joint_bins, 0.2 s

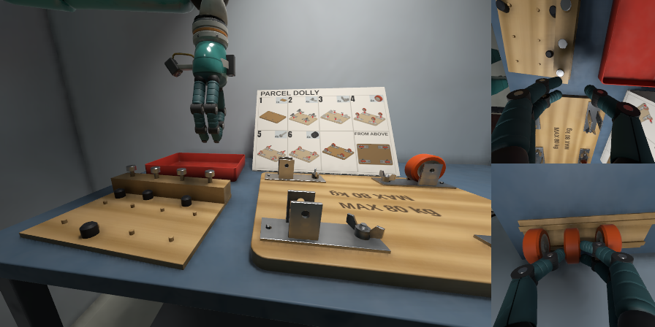R joints 83 103 -75 64 99 -77 -16, 441 -711 70, 1 -20 -98, 100 -1 1, 20, tips 0 -20 145, 12 17 146, -12 17 147. L joints 113 57 -70 98 -81 96 68, 509 115 134, 0 1 -100, 100 1 0, 34, tips 0 26 146, 12 -25 147, -12 -25 147. Torso joints 400. Base. Camera 191 12 156, 96 12 -25, 13 -99 0

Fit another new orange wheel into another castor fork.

128 129 128 129 128 127 129 10 128 129 128 128 126 127 128 128 128 128 128 128 128 128 128 128 69 128 128 128 128 128 128 128 128 128 128 128 128 128
